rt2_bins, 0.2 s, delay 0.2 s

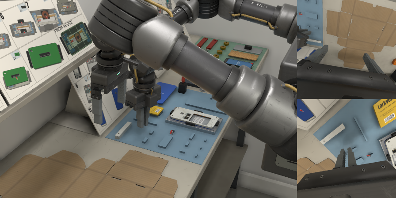R 549 -75 46, 0 0 -100, -34 -94 0, 9. L 538 147 215, 0 0 -100, 0 100 0, 110. Base. Camera 17 1048 823, 36 -79 -49, -90 -43 4

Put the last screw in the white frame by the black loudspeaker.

0 137 137 121 127 128 129 232 128 128 128 128 128 128 0 128 128 128
